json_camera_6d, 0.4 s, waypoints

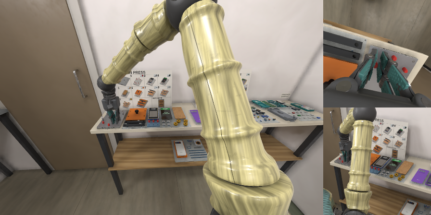R -286 76 669, 0 88 48, -100 2 -5, 11. Base. Head -35 28. Camera 431, 0 -88 -48
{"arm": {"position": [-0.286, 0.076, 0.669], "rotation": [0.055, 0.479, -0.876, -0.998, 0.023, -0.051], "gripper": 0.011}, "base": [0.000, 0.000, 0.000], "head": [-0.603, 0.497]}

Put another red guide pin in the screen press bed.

{"arm": {"position": [-0.286, 0.080, 0.672], "rotation": [0.055, 0.480, -0.875, -0.998, 0.023, -0.050], "gripper": 0.007}, "base": [0.000, 0.000, 0.000], "head": [-0.602, 0.496]}
